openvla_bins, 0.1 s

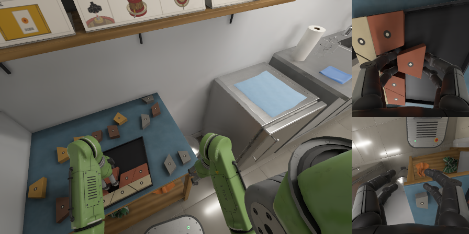R 116 247 652, 0 62 78, -96 22 -17, 60, tips 18 -38 146, 18 38 147, -18 38 147, -18 -38 147. L -289 262 688, 0 62 78, -45 -70 56, 54, tips 18 35 146, 18 -35 146, -18 -35 146, -18 35 146. Base. Camera 730, 0 -62 -79

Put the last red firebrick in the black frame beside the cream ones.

128 128 128 128 128 128 121 128 128 128 128 128 128 128 128 128 128 128 128 128 128 127 124 129 127 118 128 129 128 128 127 128 128 127 128 128 129 128 128 128 128
